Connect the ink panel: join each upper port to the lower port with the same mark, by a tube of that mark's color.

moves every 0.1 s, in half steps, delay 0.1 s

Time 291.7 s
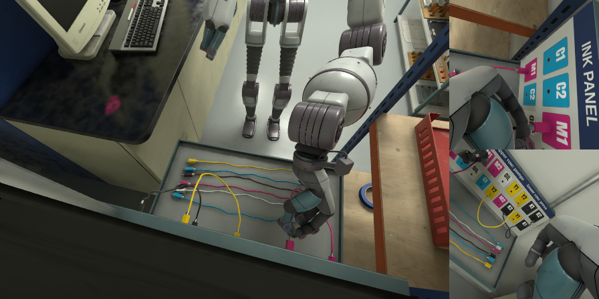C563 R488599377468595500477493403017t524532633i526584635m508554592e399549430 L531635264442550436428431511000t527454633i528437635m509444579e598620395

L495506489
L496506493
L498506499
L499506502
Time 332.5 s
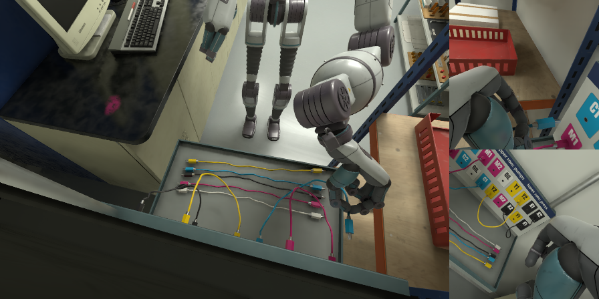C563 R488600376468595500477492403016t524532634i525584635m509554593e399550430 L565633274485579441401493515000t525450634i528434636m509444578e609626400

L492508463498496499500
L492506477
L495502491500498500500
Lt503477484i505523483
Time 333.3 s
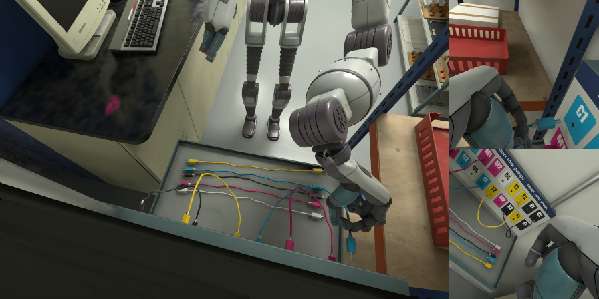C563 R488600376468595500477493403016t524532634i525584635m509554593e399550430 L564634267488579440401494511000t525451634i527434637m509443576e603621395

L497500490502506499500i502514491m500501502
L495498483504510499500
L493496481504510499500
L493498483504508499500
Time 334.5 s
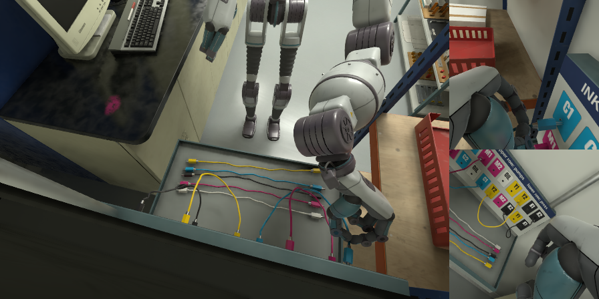C563 R488600376468595500477492403016t524532634i525584635m509554593e399550430 L563635262484581443402494518000t526451635i530434637m509444579e601618392

Lt502478485i503521484
Lt504475484i506523483
Lt504473481i506525480
Li506526480
hold
L501500502
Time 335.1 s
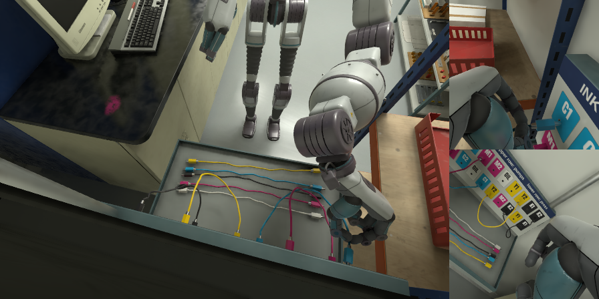C563 R488600376468595500477492403016t524532634i525584635m509554593e399550430 L563635261484581443402494518000t525450634i528434636m509444579e601618392

L502500506
L504504505
Lt504475483i506524482
L503502497t503478486i505521485m500499498
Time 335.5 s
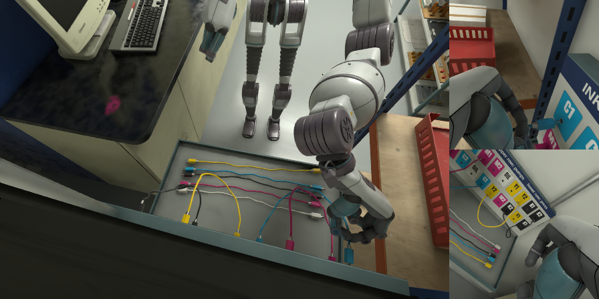C563 R487600376468595500477493403016t524532634i525584635m509554593e399550431 L563636262484581443402494518000t525450634i528434637m509444579e602618393

L500498492t502482489i504518488m500499497
L497500490t501486491i503514491
L498500492m500501500
Lt502483490i504516489m500501502
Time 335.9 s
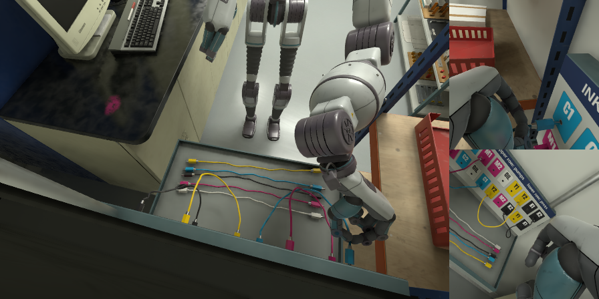C563 R488600377468595500477492403016t524532634i525584635m509554593e399550430 L563636261484581443402494518000t525451634i528434637m509443576e601618392

L498500494t502481488i504518487
Lt503478486i505521485
Lt503476484i505523483
Lt504473481i506526480
L500502500
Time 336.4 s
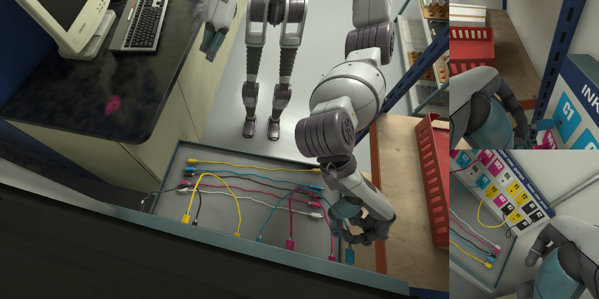C563 R488600377468595500477492403016t524532634i525584635m509554593e399550430 L563635261484581443402494518000t525451634i528434636m509444578e601618392

L502502508
L502500516e514508506
L504498522t504474482i506525481e517510508
Lt503477485i505521484m500500499
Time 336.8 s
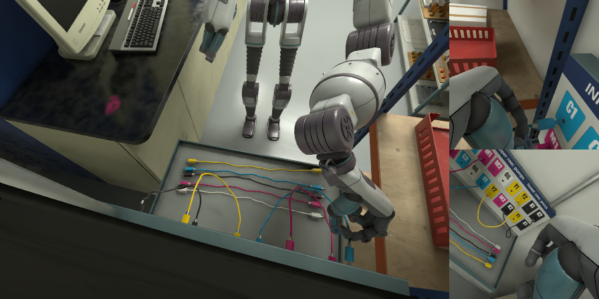C563 R487601376468595500477493403016t524532634i525584635m509554593e399550431 L563635263485581443402494518000t525451634i528434636m509444578e603619393

L499500502t502481488i504518487m500499498
L497500497t501485491i503515491
Lt501486492i503513492
Lm500500501
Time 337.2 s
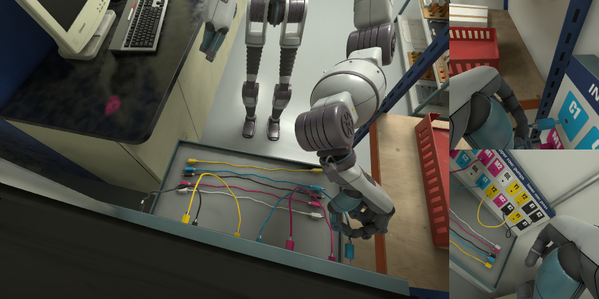C563 R487600376468595500477492403016t524532634i525584635m509554593e399550431 L563635264484581443402494518000t525451634i528434637m509443576e604620394

Lm500501502
hold
L499496498
L496492493
L495492491
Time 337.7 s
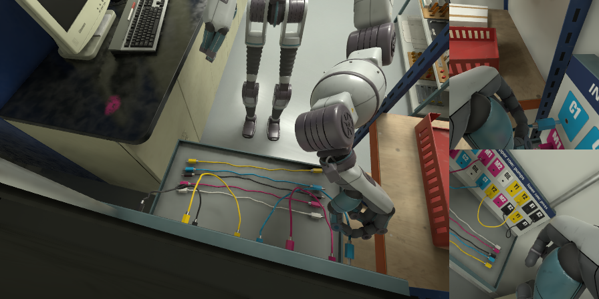C563 R488600376468595500477493403016t524532634i525584635m509554593e399550430 L563635264484581443402494518000t525451634i527434637m509444578e604619394

L495496491
L498500494
L500500494
L500502494
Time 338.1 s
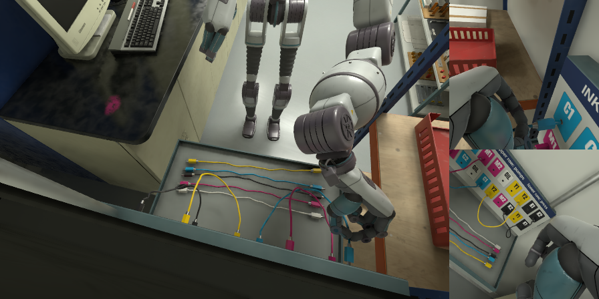C563 R487600376468595500477493403016t524532634i525584635m509554593e399550430 L562634262484581443402494518000t525451634i527434637m509444578e602618393

L500502494
L498500494
L498498494
hold
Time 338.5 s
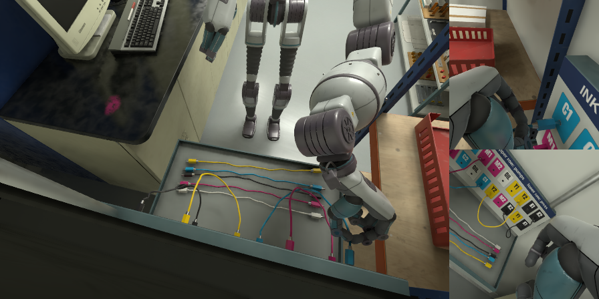C563 R488600376468595500477493403016t524532634i525584635m509554593e399550430 L563635261484581443402494518000t525451634i527434637m509444578e602617392

hold
hold
hold
hold
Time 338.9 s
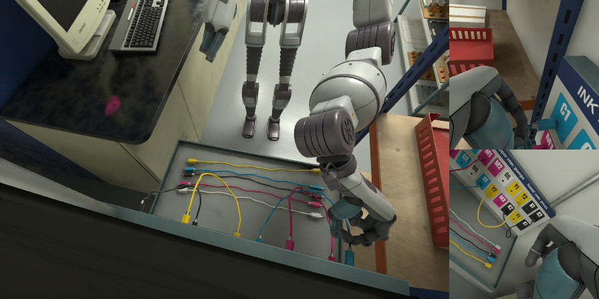C563 R488600376468595500477493403016t524532634i525584635m509554593e399550430 L562634261484581443402494518000t525451634i527434637m509444578e601617392

hold
L499502496
L497502490
L496500487
L496498487
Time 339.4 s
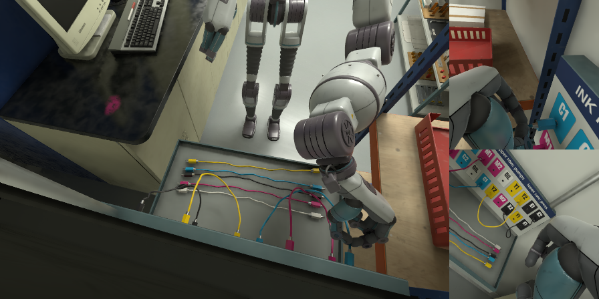C563 R488600376468595500477493403016t524532634i525584635m509554593e399550430 L562635259484581443402494518000t525451634i527434637m509444578e601617391

L496500487
L498502484t502483490i504516489
L497500482t502481488i504518487
L497502480t503478486i505521485
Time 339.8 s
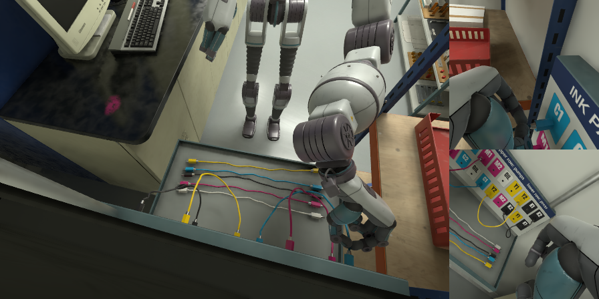C563 R488600377468595500477492403016t524532634i525584635m509554593e399550430 L562634258485581443402494518000t525451634i527434636m509444578e599615390

L497502480t503476484i505523483
L496502478t504474482i506525481
L496502476t504473481i506526480
L496504476
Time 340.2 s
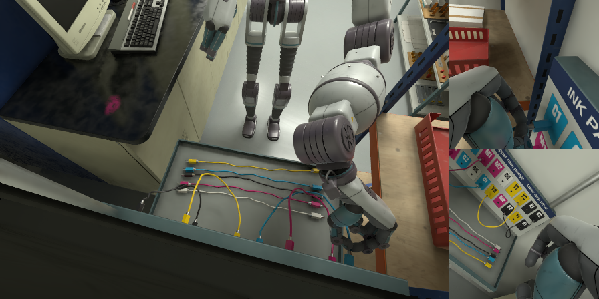C563 R488600377468595500477492403016t524532634i525584635m509554593e399550430 L562634257485581443402494518000t525451634i528434636m509444578e598614390

hold
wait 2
L496504485
L497504488
L498504494
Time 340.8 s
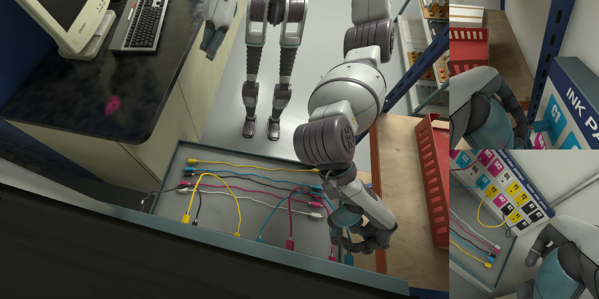C563 R488600377468595500477492403016t524532634i525584635m509554593e399550430 L562634257484581443402494518000t525451634i528434636m509444578e598614390

L499504498
L500504500
L501502502
L503502503
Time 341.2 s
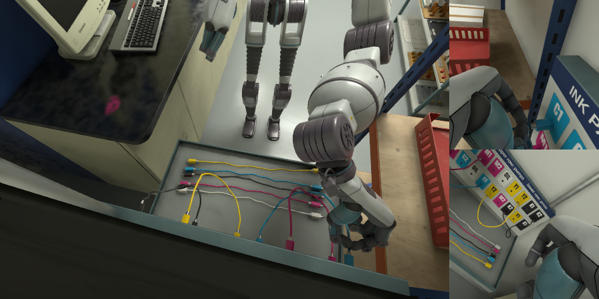C563 R487600377468595500477492403016t524532634i525584635m509554593e399550431 L562635258484581443402494518000t525451634i528434636m509444578e599616390

L503502503
hold
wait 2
Lt504477485i505521484m500500502
L502500499t501493493i501505493m500501507
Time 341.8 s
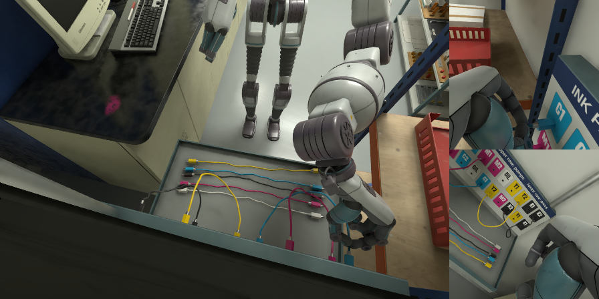C563 R487601376468595500477493403016t524532634i525584635m509554593e399550431 L562635259484581443402494518000t525451634i528434636m509444578e600616391

L501500498t500511498i499487498m500500509
Lt500517501i498482499m500501512
L502498499t499519503i497482502
Lt499510501i498492501
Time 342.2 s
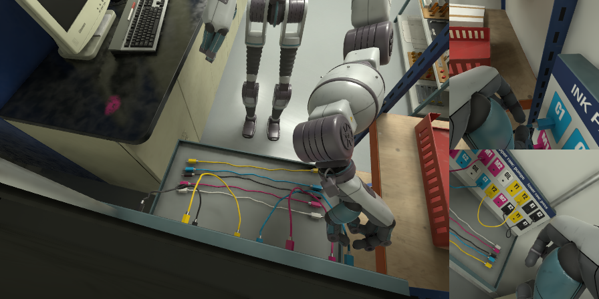C563 R487601376468595500477493403016t524532634i525584635m509554593e399551430 L562635258485581444402494518005t525459632i527424634m509445588e599616391

Lt500502499i500498500
hold
hold
hold
R509508493501500496500t500502500i500496500 L501496502
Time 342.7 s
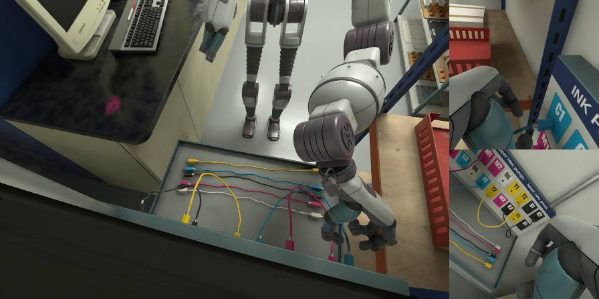C563 R487600376468595500477493403016t524532634i525584635m509554593e399550430 L562635258484581443402494518018t524468633i526416635m509446593e599616391

R519520486499500488500t500504500i501495500 L500492506
R534540474497500480500i501495500 L499484513
R549556466493500473500t500503500i500496500 L499476519
R559566457490500465500t500502500i500498500e506552500 L499466535501502498500
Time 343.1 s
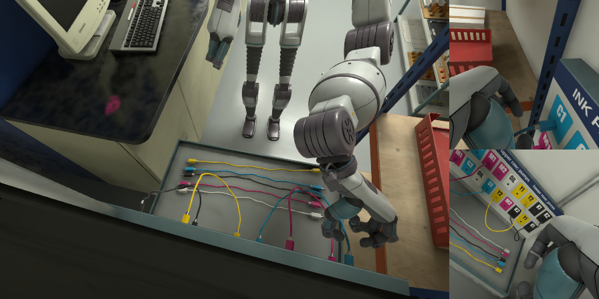C563 R493606372478598499476494403010t524536634i526579635m509554593e399554430 L562632260484581443402494518018t524468633i526416635m509446593e600616391

R564570455489498461500t500502500e505556505 L502464553503506497500
R564572453491498461500t500498500i500499500e508560508 L509468576505512495500
R564574455491500461500t501502498i501495498m500500499e511564509 L515476593508518492500
R566574455489500461500t500501500i500499500m500500501e513566509 L518486603512522490500
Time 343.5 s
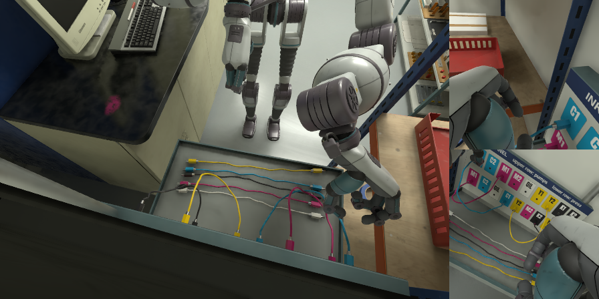C563 R507621363504600494475495403009t524537634i526577635m509554593e402566430 L563625273484582446403497524018t524468633i526416635m509446593e606621395

R566576455489500461500t500502499i500499499m499500500e515570510 L521496606514524490500e574534542
R566578453489500461500t500501501i500503501m500500501e517574510 L522500608513524488500e574530542
R564576453489500461500t500501500e520572513 L520498609513524488500e572524542
R564578455489500461500e525576514 L517506605513524488500e568520543
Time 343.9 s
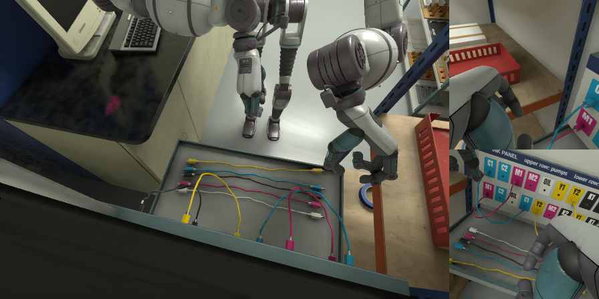C563 R522636353530595488474496404006t524539633i527576635m508554593e406579430 L567624295482588455408502540018t524468633i526416635m509446593e620628404

R564578455489500461500e531580514 L518516601513524488500e564520545
R566578455489500461500e535584515 L515536591512524490500e559522550
R566580455489500460500e542588515 L512560582512522490500e555524555
R568580454489500460500 L510578572512520490500e551524558
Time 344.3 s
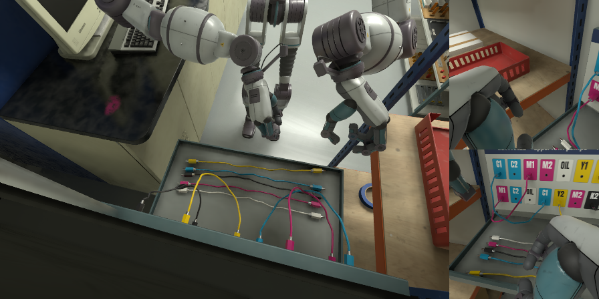C563 R537651343554583483473498404006t524539633i527577635m509554593e412595432 L570629316482592465416505555018t524468633i526416635m509446593e634632414

R566580453489500461500 L507588569512520490500e549522559
R563576449490500463500 L506588567511520493500e548518561
R558574447492502465500 L507590569511520493500e548516561
R544564434493502475500 L508588566510518491500e547512558
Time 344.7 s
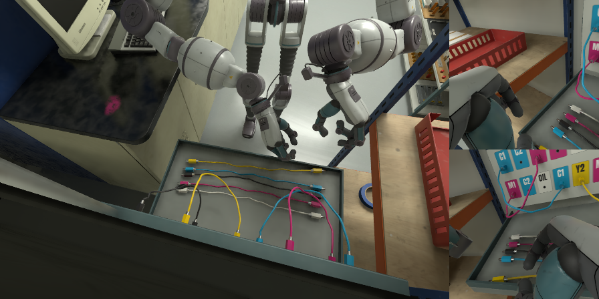C563 R551666332573565480474500404006t524539633i527578635m509554593e424612434 L571647331484595474426506566018t524468633i526416635m509446593e644637426

R528558420496502485500 L506590567510518491500e545508556
R509540406496502493500 L505588565510520491500e542504555
R498528401 L506590567510520491500e542502555
R488518404 L507592569510520491500e539502551
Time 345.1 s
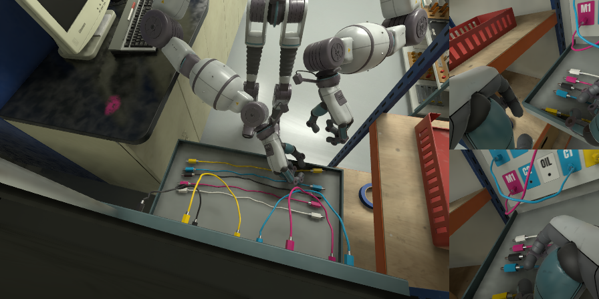C563 R556676315580556478473500404006t524539633i527578635m509554593e438621431 L573665345488598483436506577018t524468633i526416635m509446593e654639438

R481506408 L506590567510520491500e538500548
R479500415 L506588567509518493500e533498545
R481498422 L506588567509518493500e530498541
R486500442 L504588567511520493500e528498540
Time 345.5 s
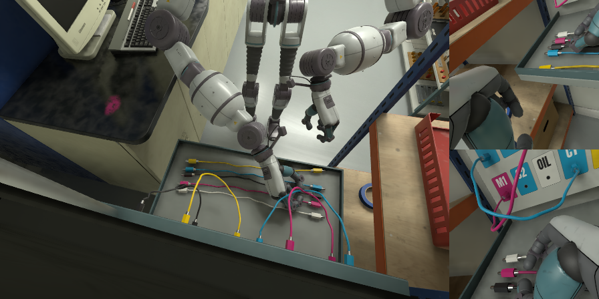C563 R553678296580556478473500404006t524539633i527578635m509554593e446615419 L574684360492599490447504585018t524468633i526416635m509446593e661639448

R492500463500500500500 L506588567510520491500e524498535
R495498481 L505584563508518492500e519496532
L504578559509516493500e514498529
L503556543505512496500e510498520
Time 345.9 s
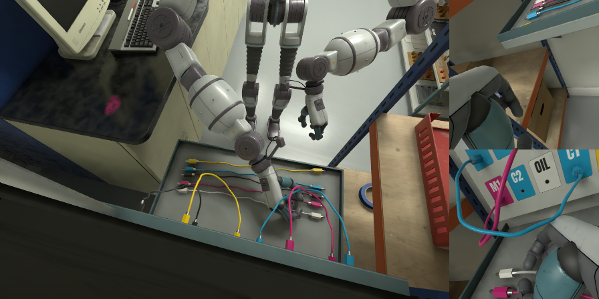C563 R551678289580556478473500404006t524539633i527578635m509554593e450611413 L575702374498600497460502591018t524468633i526416635m509446593e666638456

L504538530503508497500
L502516514
hold
hold
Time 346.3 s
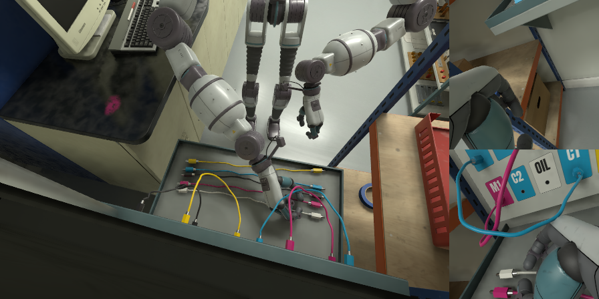C563 R551677289580556478473500404006t524539633i527578635m509554593e450611413 L576709379500600499464501593018t524468633i526416635m509446593e667638459

hold
hold
R506502490503498510500
R513506478505496519500
R516508467507494525500 L499500498
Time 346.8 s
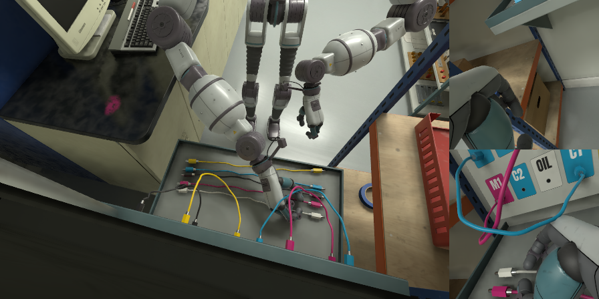C563 R552678288578559479474500403006t524539633i527578635m509554593e451609412 L576709379500600499464500593018t524468633i526416635m509446593e667638459

R512520470507494527500
R507518479505496517500
R500516492
R498514501
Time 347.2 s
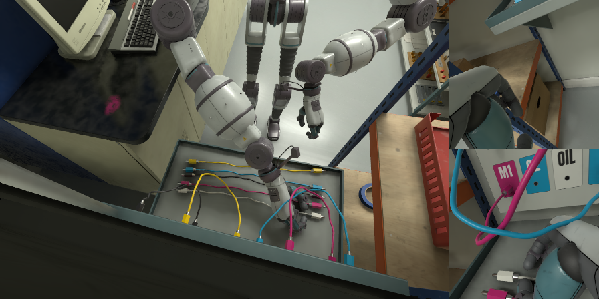C563 R554682283569570484477500403006t525539633i527578635m509554593e459596400 L576709379499600500464500593018t524468633i526416635m509446593e667638459

R498506501501500502500t499500500
hold
hold
R500506500t498500501i500499500
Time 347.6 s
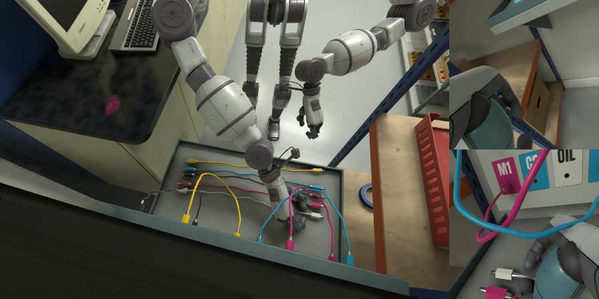C563 R554683283569571484477500403006t526539633i527578635m509554593e460596400 L576709379500600499464500593018t524468633i526416635m509446593e667638459

Rt498504500i500496500
R500508500i500495500
Rt498504500i500495500
Rt498503500i500495500
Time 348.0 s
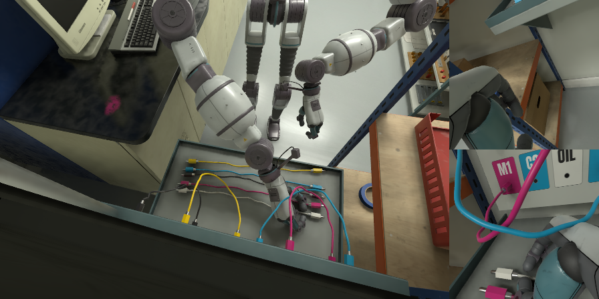C563 R554683284569571484477500403002t526542633i527573635m509554593e460595399 L576709379500600499464500593018t524468633i526416635m509446593e667638459

Rt498503500i500495500
Rt498504500i500495500
Rt498504500i500495500
Rt498504500i501495500
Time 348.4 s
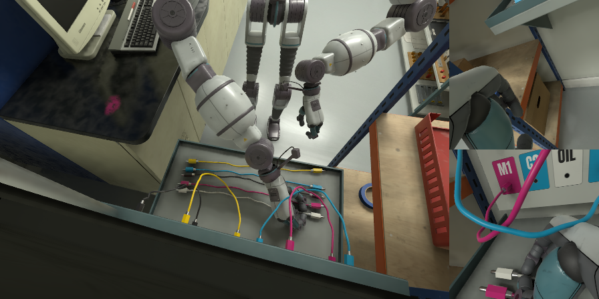C563 R554683284569571484477500403000t526544633i527567636m509554593e460595399 L576709379500600500464500593018t524468633i526416635m509446593e667638459

Rt498504500i501495499
Rt499505497i501495497m500500499
Rt500515492i503486491m500500496
Rt502524486i505478484
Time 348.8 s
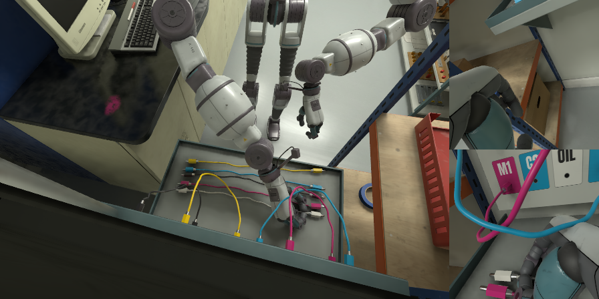C563 R554683284569571484477500403000t526545633i528564636m509554593e460595399 L576709379500600499464500593018t524468633i526416635m509446593e667638459

Rt502527484i505476482m500500496
Rm500500496
Rm500500496
R500504500t502527483i505476481m500500496
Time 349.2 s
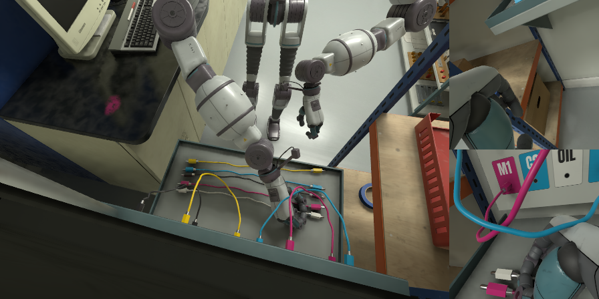C563 R554683283569571484477500403000t527547633i528564635m509555587e460596399 L576709379500600499464500593018t524468633i526416635m509446593e667638459

R500494500m500500496
R500482500m500500496
R499470498m500500496
R500464500t502523485i505478483m500500496
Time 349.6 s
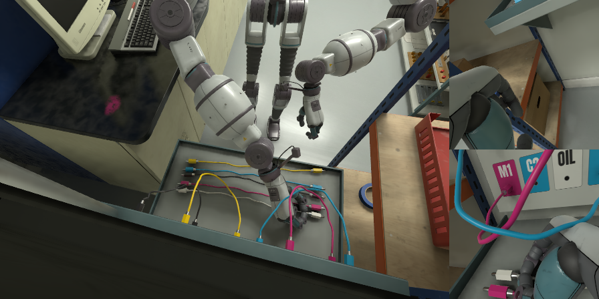C563 R554681283569571484477500403000t527547633i528564636m509555582e459595399 L576709379500600500464500593018t524468633i526416635m509446593e667638459

R502476501t501520488i504481486m500500497
R501494502t500516491i503485489m500501497
Rt500513493i503487492
hold
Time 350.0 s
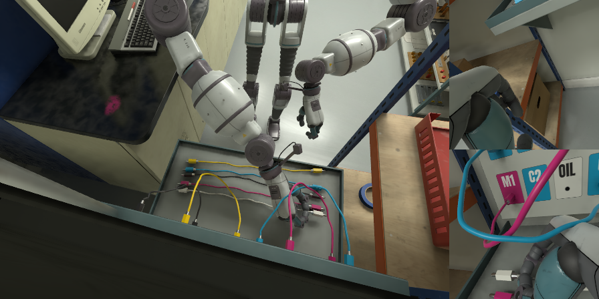C563 R554677284569571484477500403000t526547634i528564636m509556578e457592399 L576709379500600499464500593018t524468633i526416635m509446593e667638459

hold
R499500511m500500501
R497498526500502500500
R492498554e450520530
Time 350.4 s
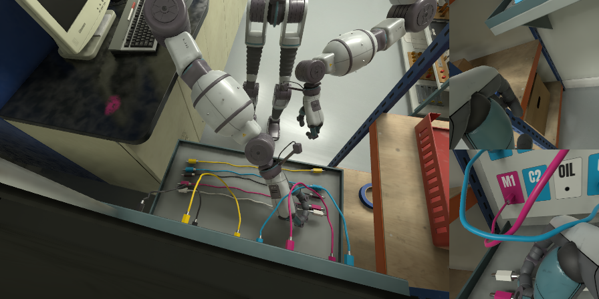C563 R554676285569571484477500403000t526547634i528564636m509556578e456592399 L576709379499600499464500593018t524468633i526416635m509446593e667638459

R489494580501504498500e430526546
R484486594501506498500t500514492i503487491e420532557
R483480598501508498500t500517491i503484489e424532563
R484468583501514496500t501519489i504482487e437524557
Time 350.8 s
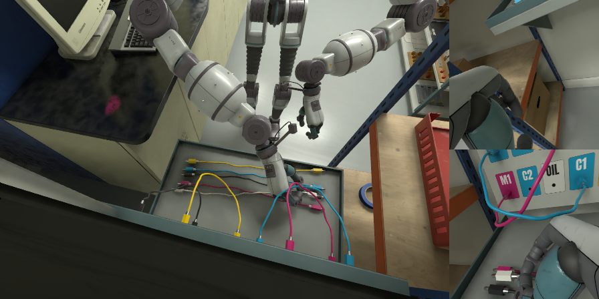C563 R551674301568571481473501404000t526547634i528564636m509556578e443598408 L576709379499600500464500593018t524468633i526416635m509446593e667638459

R481450559502522493500t501522487i504480485
R480440534504528493500t502524484i505477482
R481438515506534492500t502527482i505475480e482506517
R484446496506536492500i506475480e501506504
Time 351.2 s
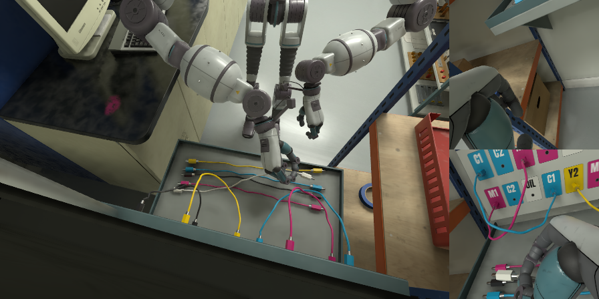C563 R546663312567568471457504410000t526547634i528564636m509556578e432602418 L576709379499600499464500593018t524468633i526416635m509446593e667638459

R485462483506538492500e515514496
R489482476506538492500e531522491
R493494469504538493500e542526486
R494496464504538493500e550524484
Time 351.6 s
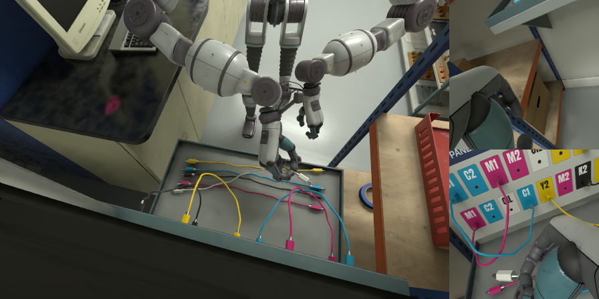C563 R543656308561566457435511425000t526548634i528564636m509556578e434605419 L576709379500600500464500593018t524468633i526416635m509446593e667638459

R495504466504540493500e555524483
R495502466504540493500e559522480
R497500466504540493500e563520479
R494502464506542492500e566518478
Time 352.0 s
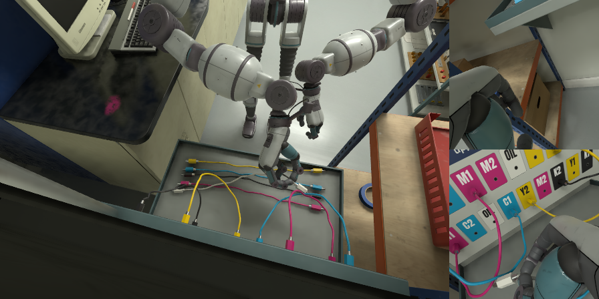C563 R541656300551564443418517445000t526548634i528564636m509556578e444609416 L576709379500600499464500593018t524468633i526416635m509446593e667638459

R494502464506542492500e570514475
R496500464504542493500e578526483
R496500464505540495500e587534491
R497502466507540494500e586522487
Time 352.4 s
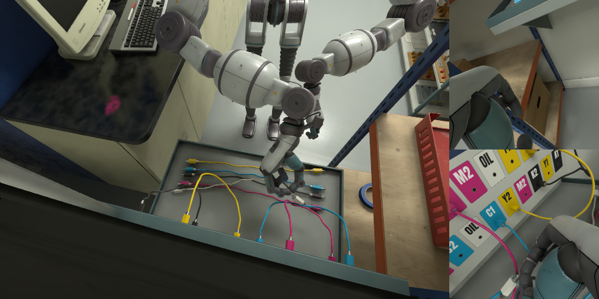C563 R539656293537564433407524472000t526548634i528564636m509556578e457613412 L576709379500600500464500593018t524468633i526416635m509446593e667638459

R494498464504540493500e581502478
R494500464504540493500e579492472
R494500464504540493500e581486469
R496500462505538495500e578480468
